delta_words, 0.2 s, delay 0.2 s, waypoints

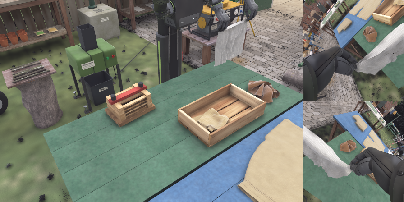R 377 558 1403, -9 99 12, 60 15 -78, 0, tips 13 43 101, 18 47 106, 3 42 104, -11 39 102, -23 40 92. L 570 556 1544, -7 99 12, -53 -14 83, 0, tips 13 -41 101, 19 -49 105, 3 -44 104, -11 -41 102, -23 -43 92. Base. Camera 858, -4 60 80, 100 6 0

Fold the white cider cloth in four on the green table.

R right 4 away 4 tipaway 0t509537464i497468480m502488492r500500500l500501500 L right 6 away 4 tipaway 0t509462464i497530481m502514492r500499500l500500500
